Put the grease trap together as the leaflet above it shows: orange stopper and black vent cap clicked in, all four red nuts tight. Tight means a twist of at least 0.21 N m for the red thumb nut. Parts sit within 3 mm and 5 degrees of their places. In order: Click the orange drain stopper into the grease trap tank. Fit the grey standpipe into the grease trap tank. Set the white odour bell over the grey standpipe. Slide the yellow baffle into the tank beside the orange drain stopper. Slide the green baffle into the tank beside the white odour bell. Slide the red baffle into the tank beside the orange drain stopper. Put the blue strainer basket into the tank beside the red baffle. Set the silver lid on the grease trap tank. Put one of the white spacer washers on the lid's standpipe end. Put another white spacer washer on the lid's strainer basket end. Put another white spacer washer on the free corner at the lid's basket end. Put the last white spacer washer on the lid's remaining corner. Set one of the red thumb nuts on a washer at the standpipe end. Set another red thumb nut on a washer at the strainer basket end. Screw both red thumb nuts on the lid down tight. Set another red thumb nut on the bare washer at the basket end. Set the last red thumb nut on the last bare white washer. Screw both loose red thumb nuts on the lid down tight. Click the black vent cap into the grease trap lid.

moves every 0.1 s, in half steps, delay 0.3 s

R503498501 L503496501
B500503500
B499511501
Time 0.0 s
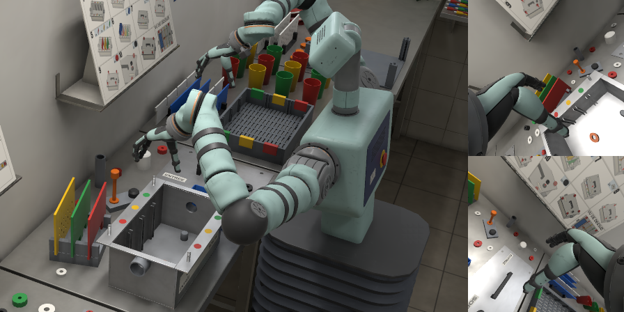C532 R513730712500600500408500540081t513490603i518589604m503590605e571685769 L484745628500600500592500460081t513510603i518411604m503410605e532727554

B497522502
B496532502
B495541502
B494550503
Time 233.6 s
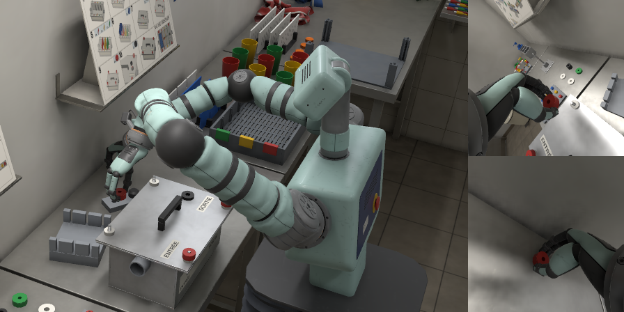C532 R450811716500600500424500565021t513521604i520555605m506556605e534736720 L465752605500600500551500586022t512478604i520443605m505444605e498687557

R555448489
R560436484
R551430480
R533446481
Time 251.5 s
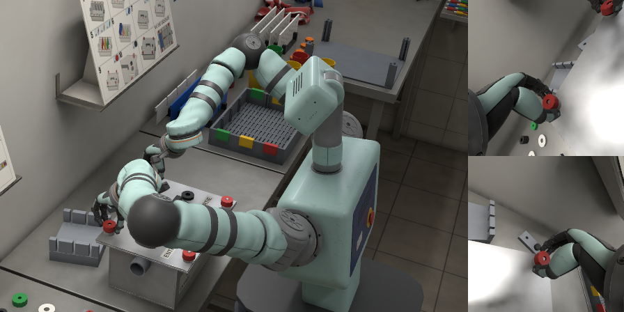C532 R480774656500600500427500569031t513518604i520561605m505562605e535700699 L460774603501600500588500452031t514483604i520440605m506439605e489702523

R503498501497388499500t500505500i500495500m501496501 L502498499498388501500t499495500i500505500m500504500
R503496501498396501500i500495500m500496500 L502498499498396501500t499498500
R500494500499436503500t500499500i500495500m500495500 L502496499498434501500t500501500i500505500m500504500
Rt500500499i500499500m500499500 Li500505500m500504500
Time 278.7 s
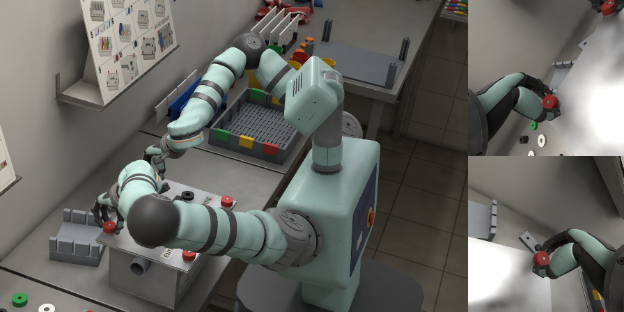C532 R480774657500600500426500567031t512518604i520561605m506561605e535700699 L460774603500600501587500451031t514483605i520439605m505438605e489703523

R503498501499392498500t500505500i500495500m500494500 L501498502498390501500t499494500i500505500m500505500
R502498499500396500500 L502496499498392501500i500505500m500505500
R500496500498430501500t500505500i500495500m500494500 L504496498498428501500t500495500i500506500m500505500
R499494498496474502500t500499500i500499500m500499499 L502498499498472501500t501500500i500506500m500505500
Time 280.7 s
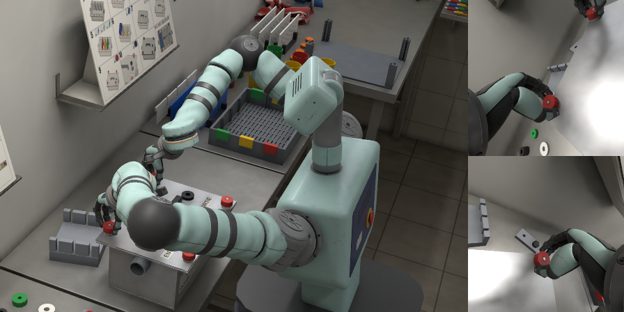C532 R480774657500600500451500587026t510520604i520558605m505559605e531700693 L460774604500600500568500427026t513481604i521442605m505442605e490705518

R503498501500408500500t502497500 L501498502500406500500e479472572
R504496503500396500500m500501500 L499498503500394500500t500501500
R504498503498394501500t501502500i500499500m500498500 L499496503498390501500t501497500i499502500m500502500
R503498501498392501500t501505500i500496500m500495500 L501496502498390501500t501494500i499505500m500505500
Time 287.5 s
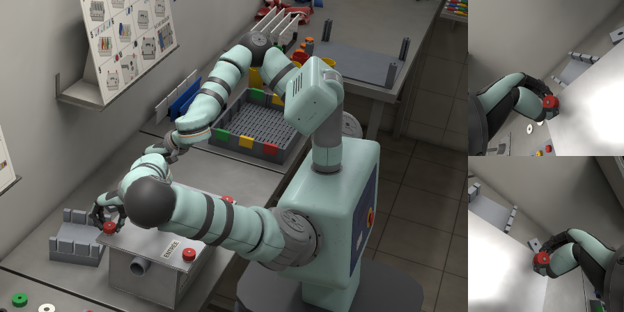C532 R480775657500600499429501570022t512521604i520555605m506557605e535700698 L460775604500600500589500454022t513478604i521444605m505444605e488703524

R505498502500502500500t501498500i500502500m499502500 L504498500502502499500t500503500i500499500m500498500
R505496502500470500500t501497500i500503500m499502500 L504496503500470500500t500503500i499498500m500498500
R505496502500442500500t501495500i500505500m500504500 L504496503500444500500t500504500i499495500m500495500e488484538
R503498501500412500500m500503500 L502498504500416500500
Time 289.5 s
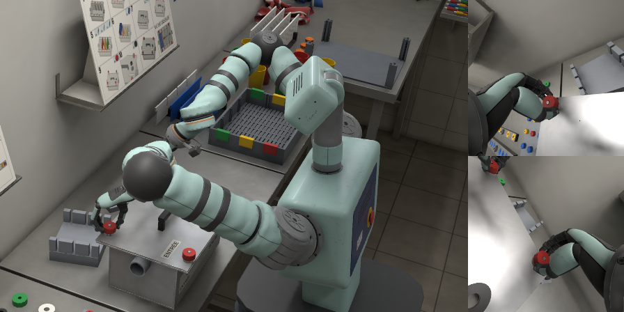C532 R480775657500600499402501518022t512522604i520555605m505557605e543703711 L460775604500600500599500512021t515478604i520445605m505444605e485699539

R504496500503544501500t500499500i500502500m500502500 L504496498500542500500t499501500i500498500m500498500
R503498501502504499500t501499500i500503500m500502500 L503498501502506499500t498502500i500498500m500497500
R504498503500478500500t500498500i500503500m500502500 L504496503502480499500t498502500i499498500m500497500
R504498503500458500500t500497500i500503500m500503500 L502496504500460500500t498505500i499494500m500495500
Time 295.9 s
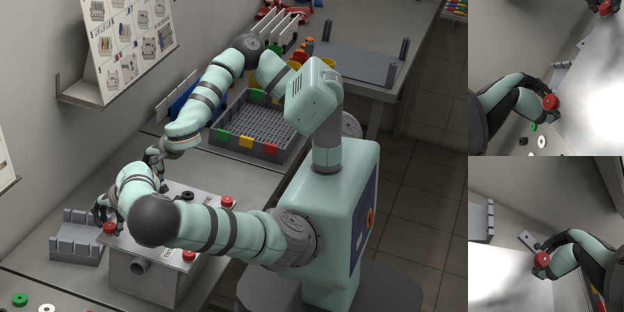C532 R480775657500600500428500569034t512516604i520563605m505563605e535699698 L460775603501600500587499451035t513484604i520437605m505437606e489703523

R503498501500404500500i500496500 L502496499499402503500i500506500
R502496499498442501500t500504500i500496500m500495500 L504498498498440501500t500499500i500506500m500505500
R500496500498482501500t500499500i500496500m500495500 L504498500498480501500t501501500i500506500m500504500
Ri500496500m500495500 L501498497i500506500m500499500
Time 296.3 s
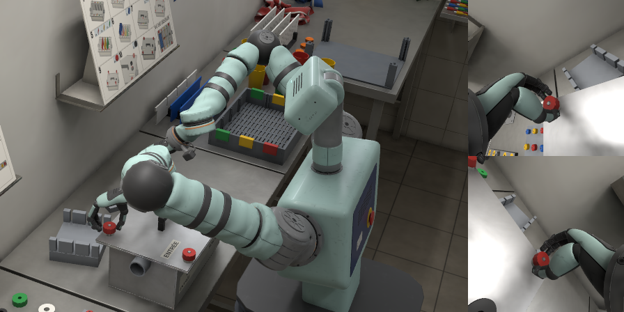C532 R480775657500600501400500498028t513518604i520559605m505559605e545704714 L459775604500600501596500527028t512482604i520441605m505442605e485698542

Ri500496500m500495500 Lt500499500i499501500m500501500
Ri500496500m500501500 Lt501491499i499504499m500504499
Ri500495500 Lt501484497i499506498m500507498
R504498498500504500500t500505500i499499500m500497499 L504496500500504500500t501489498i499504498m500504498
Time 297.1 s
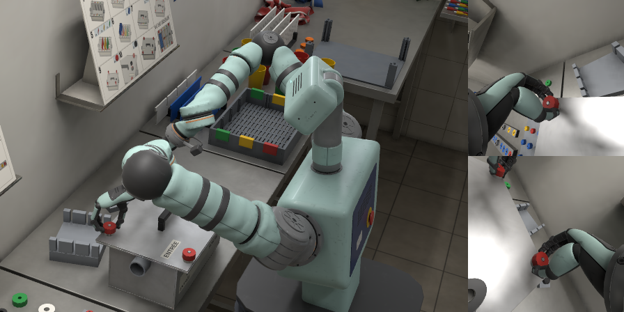C532 R480775657500600500400500498023t512518604i520554606m505554605e545705714 L459775604499600500596501528022t514480604i520446605m505444605e484698543

R503498501500532500500t505520494i499491497m499487495 L503496501500530500500t497478492i499513495m500509496
R504498503500512500500t506522493i498491497m499485494 L504496503500512500500t495476492
Rt507523493i498491497m499485493 Lt494477492i499514496
hold
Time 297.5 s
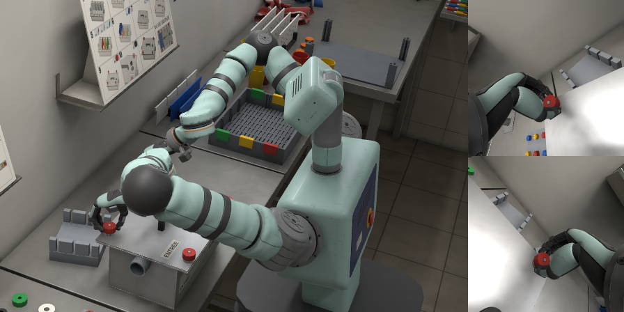C532 R480775656500600500405500530020t510520604i520551605m506555606e541702708 L459775603499600500600501496021t518479604i520445605m505446604e486700534

R505498504500502500500 L504496503500504500500
R505498504500516500500 L504496503500516500500t493477492m501509496e503500489
R504498503500530500500 L504496503500530500500
R504498503500536500500t509523492 L503496501500536500500
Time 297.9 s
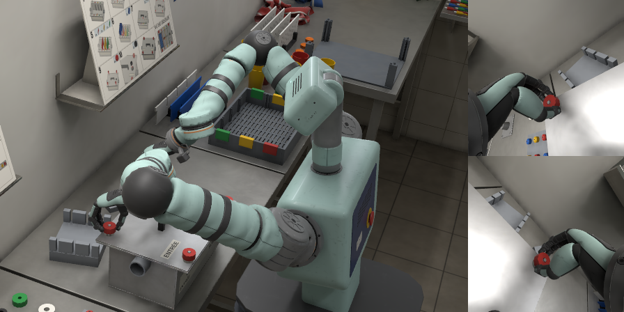C532 R480775656500600500405500532020t510521604i520551605m506555605e540702708 L460775603500600500600500494021t517479604i521445605m504446604e486700534

R506498503500536500500 L504496503500534500500
R506498503500524500500 L504496503500522500500t492477491
Rt513522492m498483492
Rt515522493m498482492
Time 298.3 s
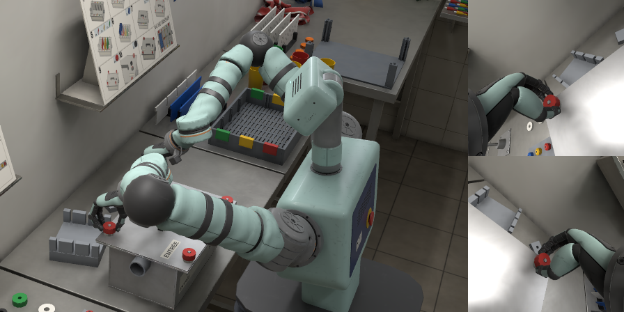C532 R479775656499600500415500553019t506521603i520550604m506556606e537701702 L459775603500600500596500471021t517479604i521445606m505446604e487701528

Lt491477492m500508497
L506496503500504500500
Rt516523492 L506496503500518500500
L505496502500532500500t491477491
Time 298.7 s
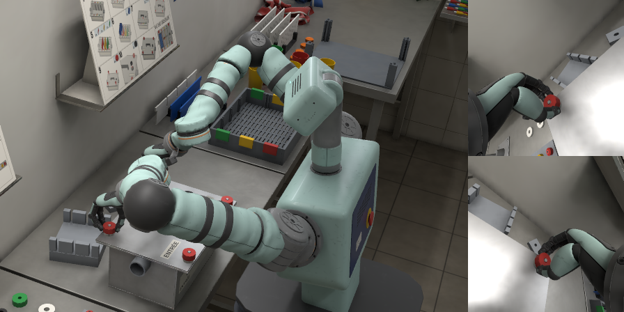C532 R479775656499600500417499556019t507522603i520550604m506556606e537700702 L459775603500600500595500468021t517479604i521445606m504446604e488701527

L505496502500538500500
L505496502500536500500t490478492m502509496
L504496503500522500500
Rt515523492
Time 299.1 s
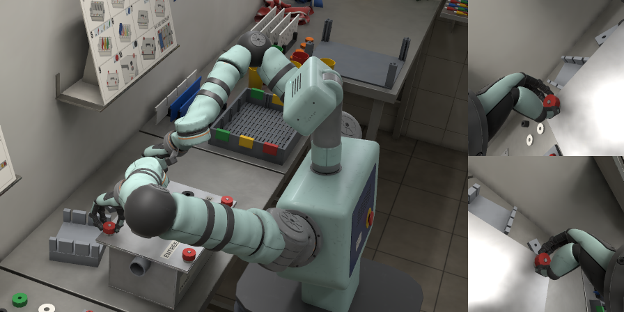C532 R479775656499600500417499555019t509521604i520550604m506556606e537700702 L460775603500600500587500450020t516478604i521445606m503446605e489703523

Lt489478492
hold
L506496503500504500500
Rt515523491 L506496503500520500500
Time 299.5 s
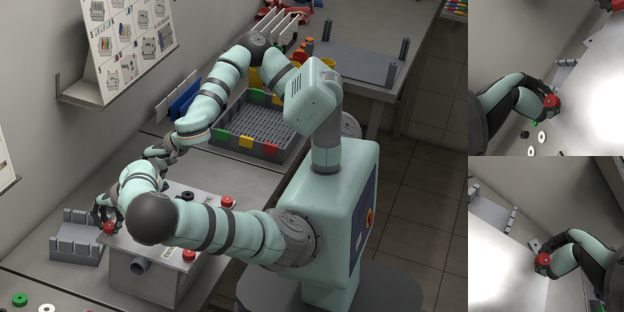C532 R479775656499600500417499555019t509521604i520550604m506556606e537700702 L459775603500600500582500443020t516478604i522444606m504446605e489704521

L506496503500536500500
L506496503500542500500
L509496504500540500500
L509496504502526499500e502500499
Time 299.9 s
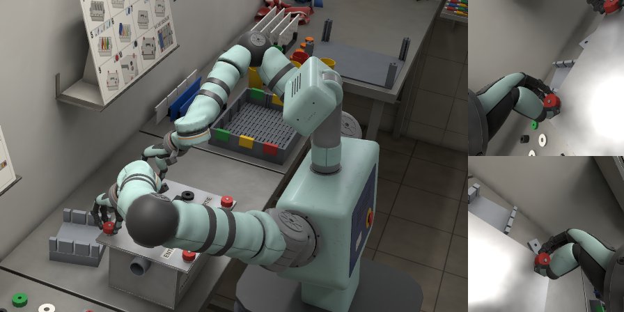C532 R479775656499600500417499555019t511521604i520550604m506556606e537700702 L459775603499600500574500433020t515478604i522444606m504446605e490704519

hold
hold
hold
Rt507512497i499496499m499490496 Lt494489497i498508498m501504499
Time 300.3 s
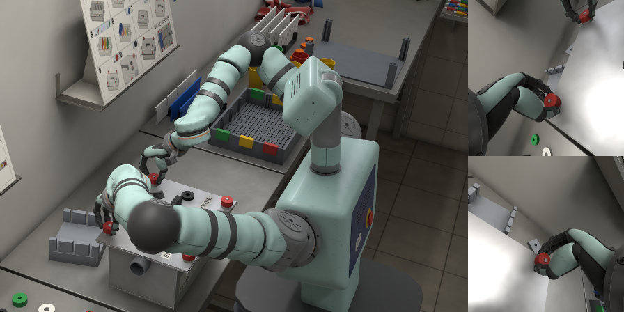C532 R479775656499600500417500555019t512521604i520550604m506556605e537700702 L459775603500600501561501421020t516478604i522444606m504447605e491705517

Rt499500500i500499500m500499500 Lt501500500i500501500m500501500
Rt500499500i500501500m500501500 Lt500501500i500499500m500499500
Rt501499500i500502500m500501500 Lt499502500i500499500m500498500
Rt501498500i500502500m500502500 Lt498502500i500498500m500497500
Rt501497500i500503500m500502500 Lt499503500i500498500m501496500
R505498504t501495500i500509500m499505499 Lt498505500i499494499m501491500
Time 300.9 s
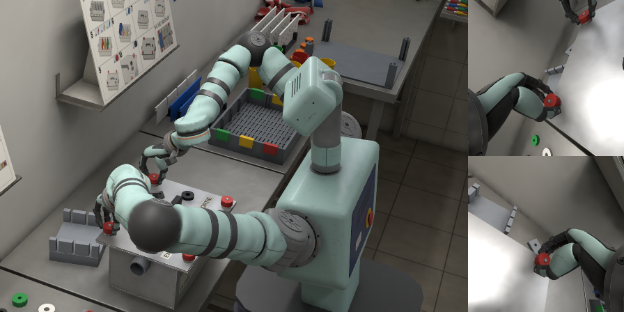C532 R480775656499600500417500556023t511519604i521552605m506558606e537700702 L459775603500600501561501420023t517480604i522442606m503447605e491705517

Rt501497500i500511500 Lt498503500i499496499m501492500
Ri499510500m500502500 Lt498502500m502495500
Rt501500501i499504500 Lt498500500i499500500
R502486499i499499500 L502488499m501501500
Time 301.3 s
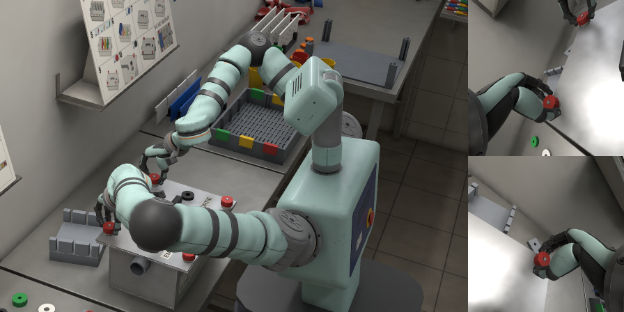C532 R480775657500600500418500557031t512516604i521558605m506562605e537700702 L460774604500600501560501420032t515483604i521438606m504440605e491705517

R503468501 L503470501
R504454503t500498500i500501500m500502499 L504452500498500501500
R505448504500502500500 L507442501
R499452516500514500500 L521442498
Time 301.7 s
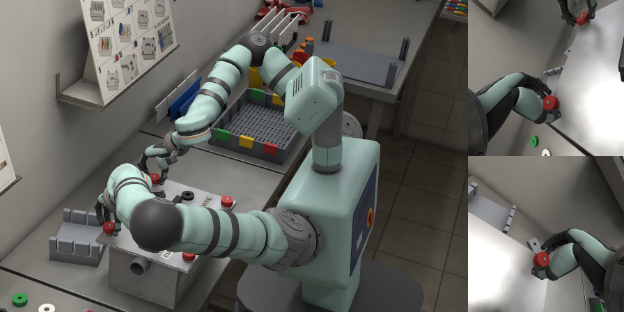C532 R480773657500600500418500557035t513515605i520564605m506563606e538699702 L460773603500600501560501420035t513484604i520437605m505437605e492704517

R495468537500532500500 L546448494
R488492549500546500500 L557442488
R483516554500556500500 L554430483
R480538556500560500500 L543438482
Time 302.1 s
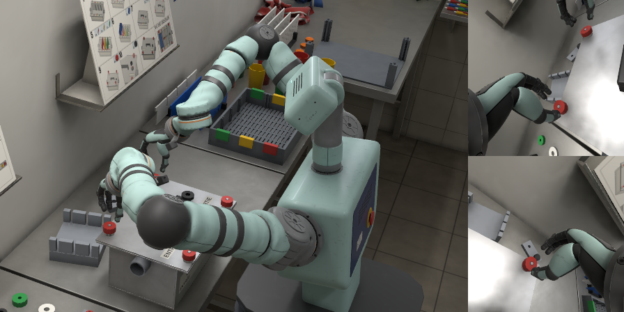C532 R479763660500600500422500563039t513513605i520565605m506565605e541694701 L463761603499600500560500420034t513484604i520437605m505437605e496700513

R476554553500560500500 L526460484
R472568551503560501500 L511480490
R471580547503560501500
R471584544501558502500
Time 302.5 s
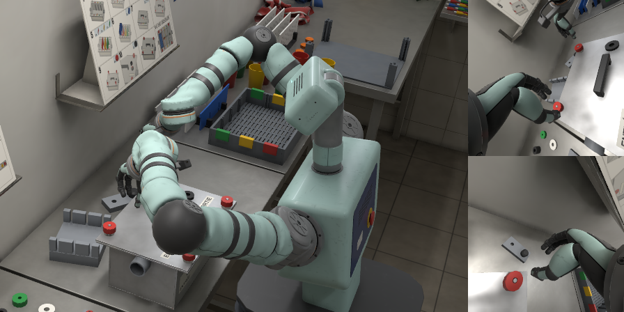C532 R475769671500600499456501590039t512513605i520565605m506565605e535699698 L473749599499600500560501420034t513484604i520437605m505437605e503699507

R472584542501554502500
R479572534501542502500 L505496502
R491550521501526502500
R498528513501514502500 L504496500
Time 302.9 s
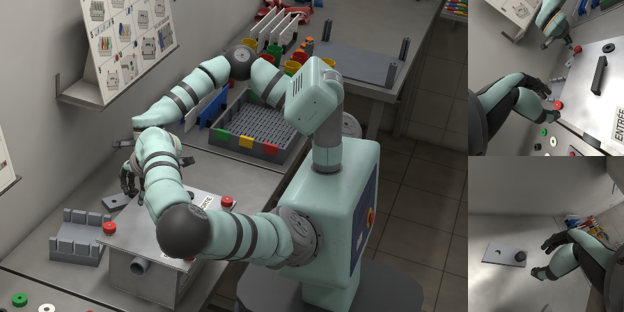C532 R469785681500600500495500600039t512513605i520565605m506565605e527710695 L474748598500600500560500420034t513484604i520437605m505437605e503699507

R501512506
hold
hold
hold
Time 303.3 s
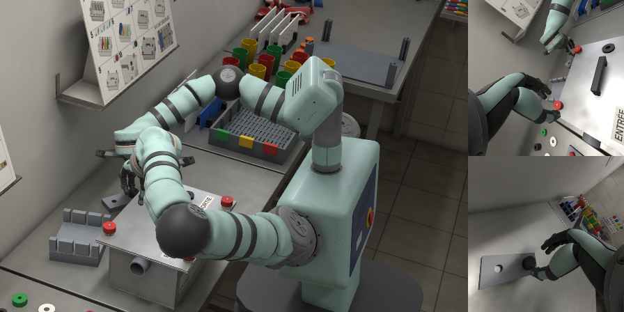C532 R465797686500600500519500598039t512513605i520565605m506565605e522721691 L474748598500600500560500420034t513484604i520437605m505437605e503699507

hold
hold
R503496501 L502496504
hold
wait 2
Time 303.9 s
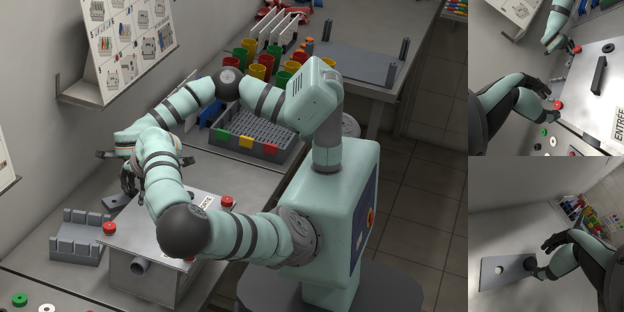C532 R465797686500600500519500598039t512513605i520565605m506565605e522722691 L474748598500600500560500420034t513484604i520437605m505437605e503699507

R501512502
R501526502498502501500
R504530503
R503528501500500500500t500503500i500498500m499498500
R503526501t500506500i500495500m499496500
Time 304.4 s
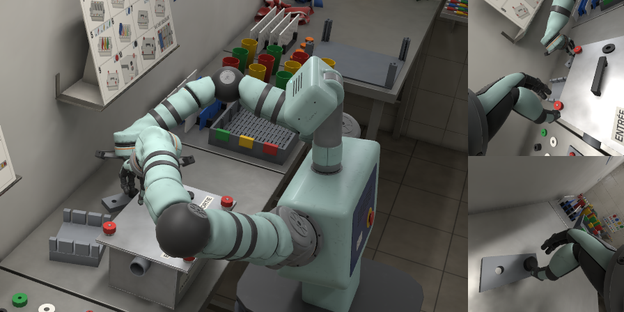C532 R465799686500600500519500598039t512513605i520565605m506565605e522723691 L474747598500600500560500420034t513484604i520437605m505437605e503699507

R503520501
R504510500t500505500i500496500m500496500
R504502500t500504500i500496500m500496500
R503498501t500504500i500496500m500496500
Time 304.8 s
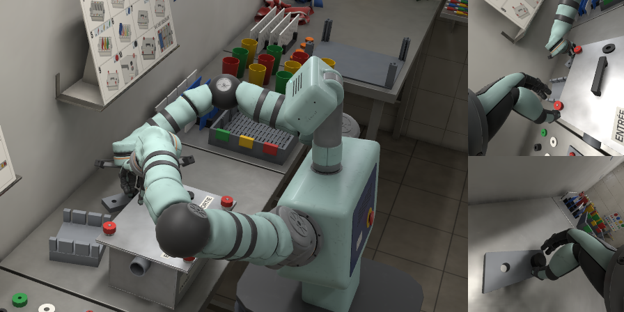C532 R465806686500600500519500598033t513517605i520562605m505562605e521728691 L474748598500600500560500420034t513484604i520437605m505437605e503699507

Rt500504500i500496500m500499500
Rt500499500i500496500m500501500
Rt501509498i499497499m500497499
Rt502518495i499493498m500492498
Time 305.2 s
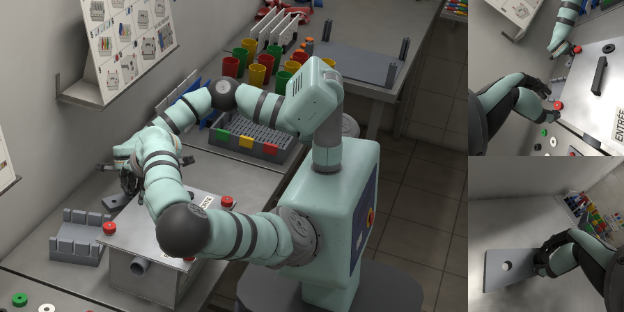C532 R465808686500600500519500598026t513520605i520558605m505559605e521729691 L474747598500600500560500420034t513484604i520437605m505437605e503699507

Rt502519494
Rt501517495i499493498
Ri499492498m500491497
hold
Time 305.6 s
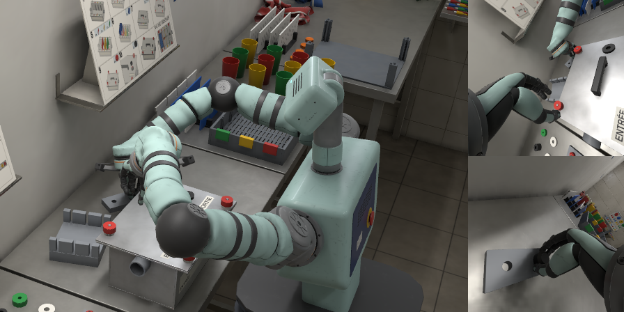C532 R465808686500600500519500598023t513522604i520557605m505558605e521729691 L474748598500600500560500420034t513484604i520437605m505437605e503699507

hold
R503480501t501517495i498491498
R504460500
R513446495t501518495m500490497e509468509
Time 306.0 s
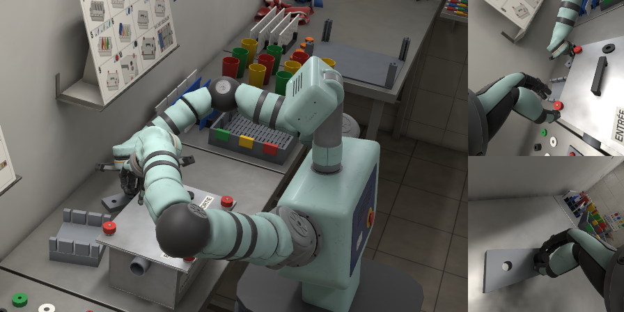C532 R465808686500600500519500598023t513523604i521557605m505559605e521729690 L474747598500600500560500420034t513484604i520437605m505437605e503699507

R525432487t501519494i499490497e513458511
R535416477t501520493m499489496
R542402469t502523492i499489496m499488495
R547396461i498489497
